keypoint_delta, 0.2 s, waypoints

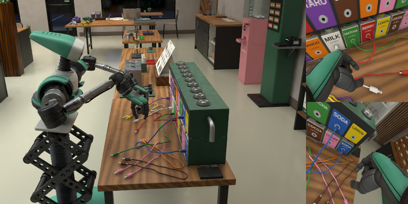R -69 612 1403, 1 100 -1, 99 -1 -14, 14, tips 15 27 124, 15 67 125, 6 43 74, -10 40 66, -22 39 60. L -84 767 1962, -3 87 -49, -100 -3 2, 13, tips 15 -27 124, 15 -67 126, 6 -44 74, -10 -40 66, -22 -40 59. Base. Camera 875, -1 36 93, 100 2 0

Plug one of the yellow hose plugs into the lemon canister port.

R500500500496500500505500499t500500500i500500500m500500500r500500500l500500500 L490510516471502517477500496t500500500i500500500m500500500r500500499l501500499 B500500500
